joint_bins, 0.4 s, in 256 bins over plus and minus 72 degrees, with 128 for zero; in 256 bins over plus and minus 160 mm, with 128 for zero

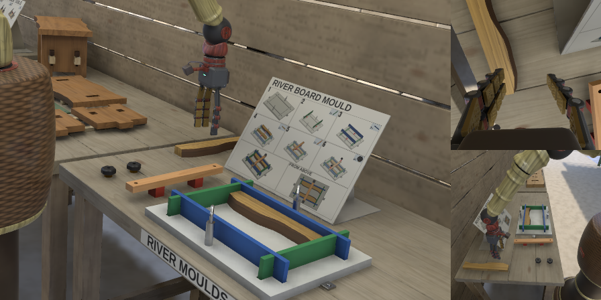R joints 3 42 36 64 0 39 12, 702 -39 948, 0 -1 -100, -25 -97 1, 70. Torso joints 419. Base. Camera -473 -1311 1464, 67 67 -32, 73 -67 10

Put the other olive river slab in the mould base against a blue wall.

122 135 125 121 128 131 120 135 128 128 128 128
